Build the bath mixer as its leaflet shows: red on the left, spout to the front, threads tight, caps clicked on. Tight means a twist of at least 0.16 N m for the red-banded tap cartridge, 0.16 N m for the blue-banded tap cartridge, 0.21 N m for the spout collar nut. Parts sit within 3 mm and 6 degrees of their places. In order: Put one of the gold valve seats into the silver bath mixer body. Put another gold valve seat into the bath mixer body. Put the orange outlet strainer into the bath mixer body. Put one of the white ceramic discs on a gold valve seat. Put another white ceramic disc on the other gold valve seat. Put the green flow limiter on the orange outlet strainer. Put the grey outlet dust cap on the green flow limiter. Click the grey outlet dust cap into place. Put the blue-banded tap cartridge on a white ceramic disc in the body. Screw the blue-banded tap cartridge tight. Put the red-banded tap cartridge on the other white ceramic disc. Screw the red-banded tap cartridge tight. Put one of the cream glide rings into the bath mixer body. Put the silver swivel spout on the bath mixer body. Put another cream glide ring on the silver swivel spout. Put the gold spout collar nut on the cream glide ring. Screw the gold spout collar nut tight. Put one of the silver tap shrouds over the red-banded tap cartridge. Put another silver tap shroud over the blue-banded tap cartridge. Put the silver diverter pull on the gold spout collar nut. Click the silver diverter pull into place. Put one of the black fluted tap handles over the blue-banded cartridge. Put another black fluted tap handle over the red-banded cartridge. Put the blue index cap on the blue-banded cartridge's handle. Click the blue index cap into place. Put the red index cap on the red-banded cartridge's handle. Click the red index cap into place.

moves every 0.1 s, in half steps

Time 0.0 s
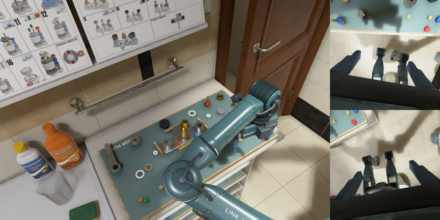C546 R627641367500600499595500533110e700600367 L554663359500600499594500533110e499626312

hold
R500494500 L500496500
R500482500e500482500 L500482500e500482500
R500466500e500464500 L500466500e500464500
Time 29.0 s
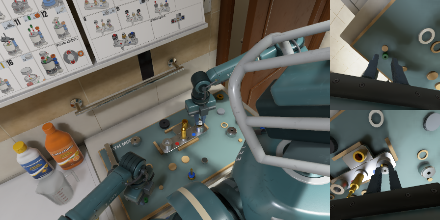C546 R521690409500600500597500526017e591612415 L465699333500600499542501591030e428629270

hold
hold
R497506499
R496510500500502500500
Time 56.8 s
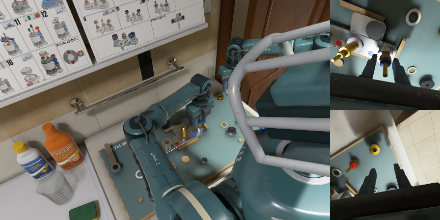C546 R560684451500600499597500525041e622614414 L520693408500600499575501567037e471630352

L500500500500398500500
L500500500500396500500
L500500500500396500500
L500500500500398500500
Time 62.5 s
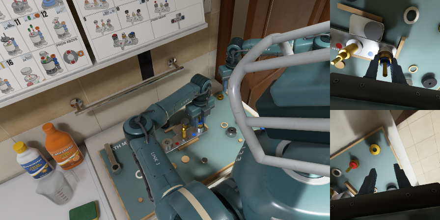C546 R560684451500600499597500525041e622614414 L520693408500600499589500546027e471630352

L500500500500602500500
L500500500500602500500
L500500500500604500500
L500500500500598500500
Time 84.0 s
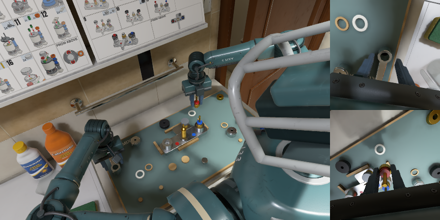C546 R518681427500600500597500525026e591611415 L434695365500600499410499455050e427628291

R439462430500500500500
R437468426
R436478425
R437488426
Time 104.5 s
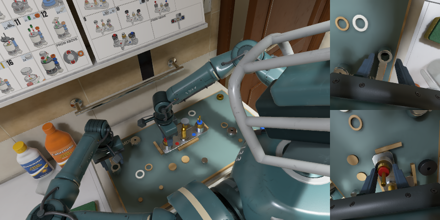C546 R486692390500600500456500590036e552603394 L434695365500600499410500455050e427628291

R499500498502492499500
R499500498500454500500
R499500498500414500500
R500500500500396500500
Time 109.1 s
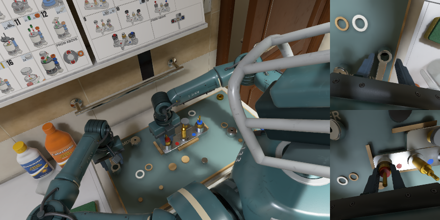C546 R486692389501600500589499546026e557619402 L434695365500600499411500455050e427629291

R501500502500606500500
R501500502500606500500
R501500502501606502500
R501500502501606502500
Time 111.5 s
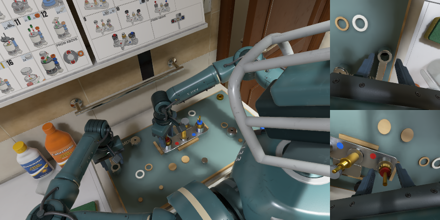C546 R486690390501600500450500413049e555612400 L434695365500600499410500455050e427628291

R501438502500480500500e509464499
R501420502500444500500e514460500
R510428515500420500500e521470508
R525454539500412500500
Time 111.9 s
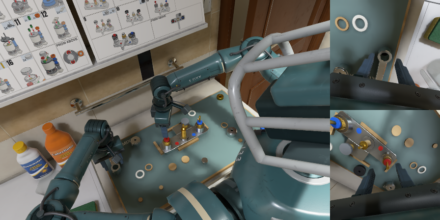C546 R487675392500600500492500400049e559605401 L434695364500600499410500455050e427628291

R540484563499410498500
R550512579499410498500
R553532587500412500500
R553542587500412500500
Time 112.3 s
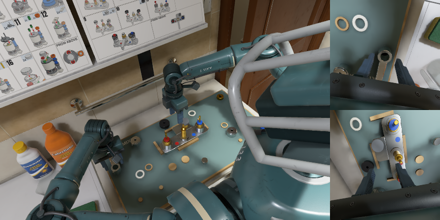C546 R498678410500600500556500417049e570609408 L434695365500600499410500455050e427628291

R553548584500410500500
R551552581502410499500
R549556580502410499500
R546558577500412500500
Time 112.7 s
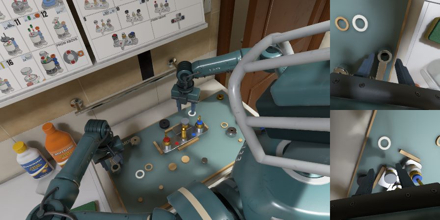C546 R509690428500600500596500471049e580618413 L434695365500600499410500455050e427628291

R541558564500412500500
R530552547502410499500
R515536528502430499500
R505516511500466500500
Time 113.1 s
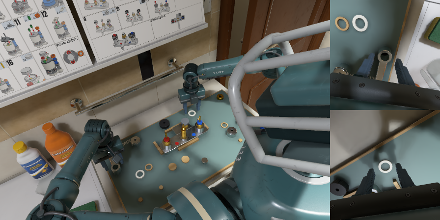C546 R515700437500600500597500526049e583625415 L434695365500600499411500455050e427628291

R501502502
hold
hold
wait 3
R497500499
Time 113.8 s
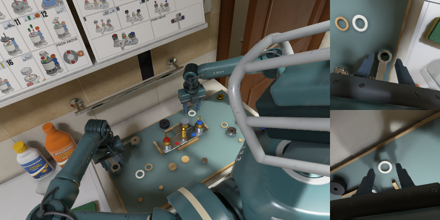C546 R515700437500600500596500527049e584625415 L434695365500600499410500455050e427628291

hold
hold
hold
R502510499
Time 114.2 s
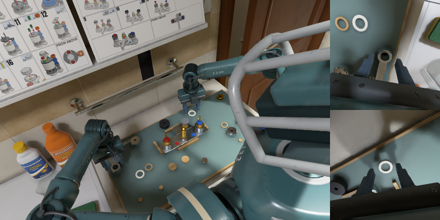C546 R515700436500600500596500527049e583625415 L434695365500600499410500455050e427628291

R502520499
R501522502
R500516500
hold
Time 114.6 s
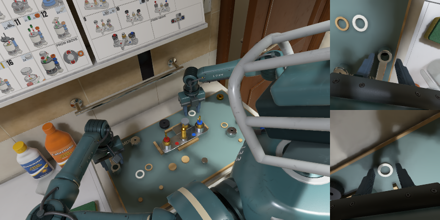C546 R515704436500600500596500527049e583628414 L434695365500600499410500455050e427628291

R500502500
hold
hold
R500500500500500500460
R500500500500500500460
R500500500500500500460
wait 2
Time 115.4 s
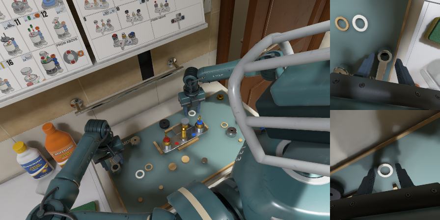C546 R515704437500600500596500527043e583628414 L434695365500600499410500455050e427628291

R500500500500500500460
R500500500500500500464
hold
R500496500
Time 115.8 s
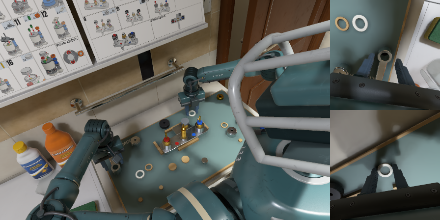C546 R515704436500600500596500527034e583628414 L434695365500600499410500455050e427628291

R499476498e503480501
R498454494
R494436475
R484428453499500498500
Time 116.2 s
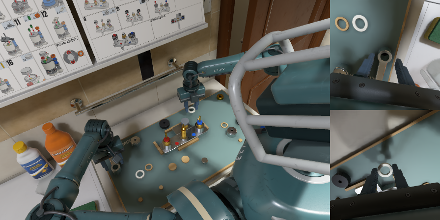C546 R514693433500600500596500527034e584622415 L434695365500600499410499455050e427628291

R478428436
R476436425
R476444421
R475450416
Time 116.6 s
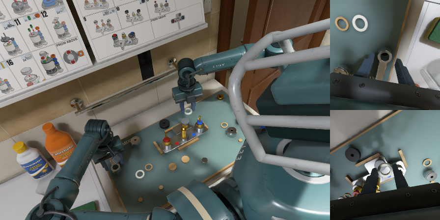C546 R509679416501600500596499527034e582614414 L434695365500600499410499455050e427628291

R473460413e473470487
R473474416e469474484
R479502437
R488528463
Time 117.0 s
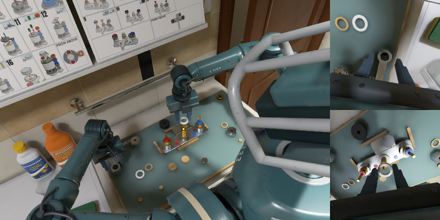C546 R504676401501600500596499527034e576609411 L434695365500600499410500455050e427628291

R497544483
R498544497
R500528500
hold
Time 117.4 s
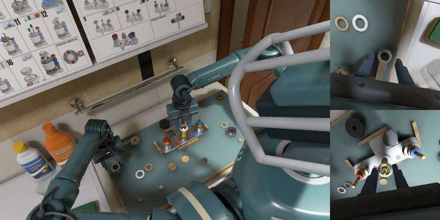C546 R503684399501600500596499527034e575613411 L434695365500600499410500455050e427628291

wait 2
R498502501
R499504503
R499506503
R498508501500502500500
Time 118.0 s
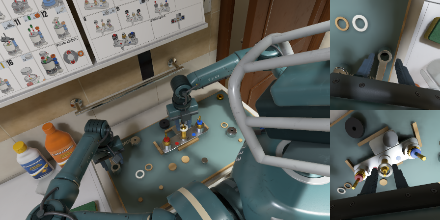C546 R503684400501600500596499527034e575613411 L434695365500600499410500455050e427628291

R500510500500512500500
R500510500500522500500
R500516500500526500500
R500524500500526500500
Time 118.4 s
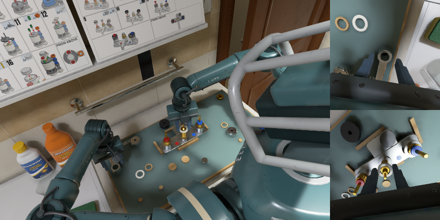C546 R503687400501600500599499513034e574615411 L434695365500600499410500455050e427628291

R500536500501522502500
R500542500501516502500
R499536498500508500500
R500524500
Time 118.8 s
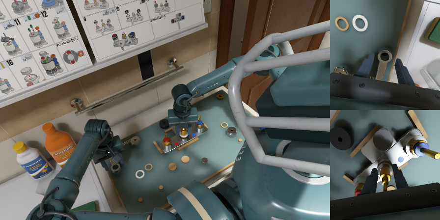C546 R503695400501600500600499501034e573619411 L434695365500600499410499455050e427628291

R500512500
hold
hold
R500502500500500500510
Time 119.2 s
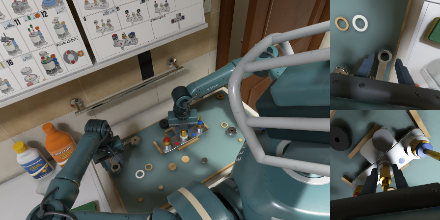C546 R503697400501600500600499501034e573619411 L434695365500600499410500455050e427628291

R500502500500500500509
hold
hold
R500486500
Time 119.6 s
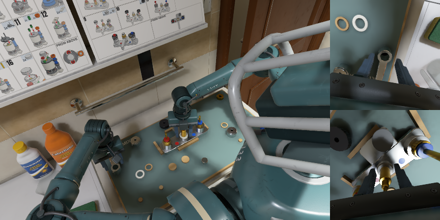C546 R503697400501600500600499501043e573620411 L434695365500600499410500455050e427628291

R500464500500498500500
R503440493500494500500
R511422484500492500500
R520432471500492500500e519454500
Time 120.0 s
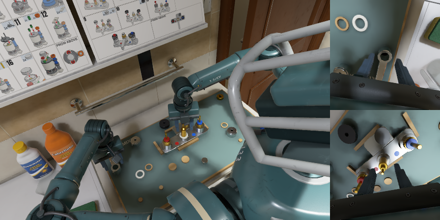C546 R505683397500600500600500505043e575613411 L434695365500600499410500455050e427628291

R529468456500492500500
R537506443499490498500
R543536433499490498500
R545556429500490500500
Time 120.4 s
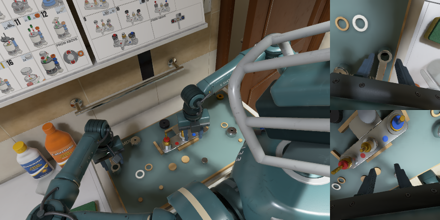C546 R513686384501600500599499513043e579610412 L434695365500600499410500455050e427628291

R544564432500492500500
R540554439499492498500
R533536448499494498500
R522520464500496500500
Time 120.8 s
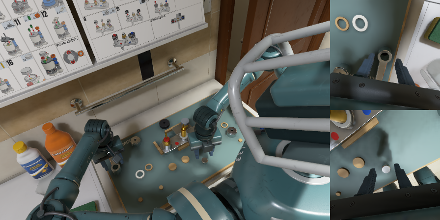C546 R521696372501600500598499518043e577615412 L434695365500600499410500455050e427628291

R509508485e493498497
hold
hold
hold
R500500500
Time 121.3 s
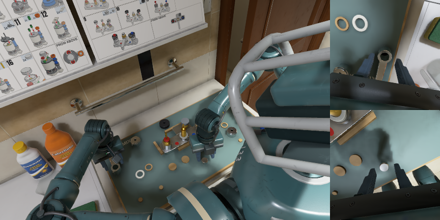C546 R522696371501600501598499518043e577615412 L434695365500600499411500455050e427628291

R500504500500500500494
R498518501
R497530499
R497532499498500501500
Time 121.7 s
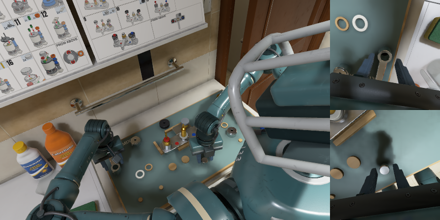C546 R521701371501600500598499518037e576617412 L434695365500600499410500455050e427628291

R498526501
R500514500
hold
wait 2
R500500500500500500463
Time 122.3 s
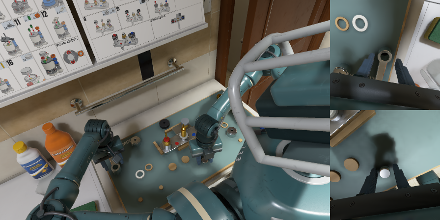C546 R521704371501600500598499518037e576619412 L434695365500600499410500455050e427628291

hold
hold
hold
hold
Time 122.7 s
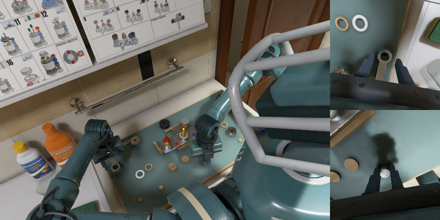C546 R521704371501600500598499518022e576619412 L434695365500600499410500455050e427628291

hold
R504492502
R508478505
R521476510
R542490518
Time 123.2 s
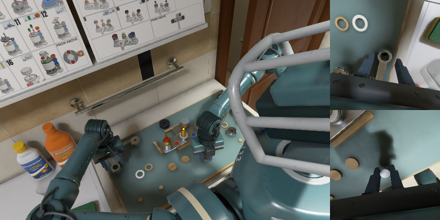C546 R523700372501600500598499518022e579617413 L434695365500600499410500455050e427628291

R546508521
R533522515
R519524507501500497500
hold
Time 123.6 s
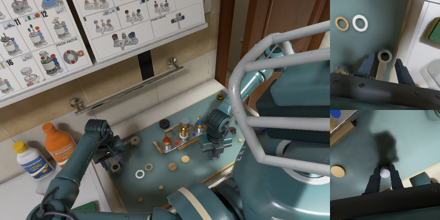C546 R531703375501600500598499518022e586618415 L434695365500600499410500455050e427628291

hold
hold
R500502500500500500525
hold
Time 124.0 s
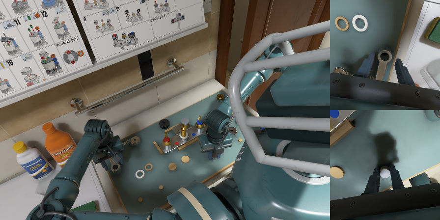C546 R531704375501600500598499518028e585618415 L434695365500600499410500455050e427628291

hold
R500500500
hold
hold
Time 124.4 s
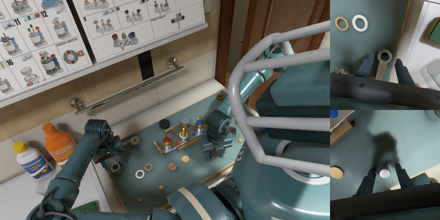C546 R531704375501600500598499518047e585618415 L434695365500600499410500455050e427628291

R501488502 L500508500
R501468502 L500524500
R505462518 L502534499
R512470549e540474503 L500536500
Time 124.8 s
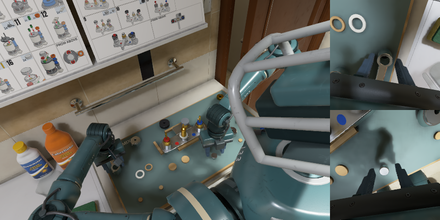C546 R532698378501600500598499518047e588615415 L434700364500600499410499455050e427630291

R519482578 L501532502
R523492597 L501522502
R526498604 L500512500
R526500604
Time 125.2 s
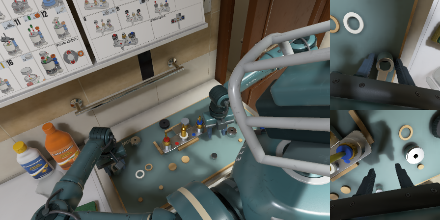C546 R537696399501600500598499518047e602613417 L434704364500600499410499455050e428632292

R526500604
R526502604 L500500500
R526504604501500502500
R527504606
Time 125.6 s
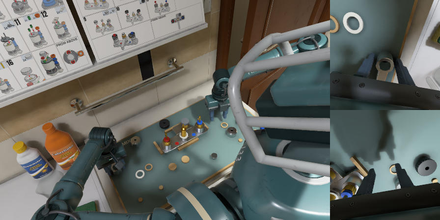C546 R543697422500600499598500518047e611615416 L434704364500600499410500455050e428632292

R526504604e513504499
R525504603
R526504604
R526504604
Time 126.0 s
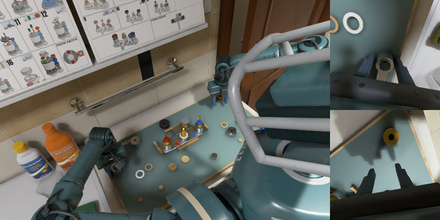C546 R549697445500600499598500518047e613617416 L434704364500600499410499455050e427632292

R524502594
R519502575
R510500550
R504500521
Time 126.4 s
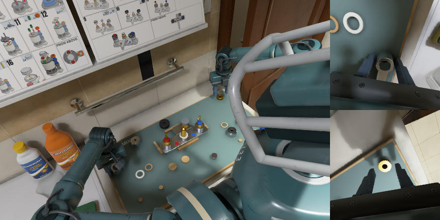C546 R552698459500600499598500518047e609621417 L434704364500600499410499455050e427632292

hold
hold
L500500500499500498460
L500500500499500498460
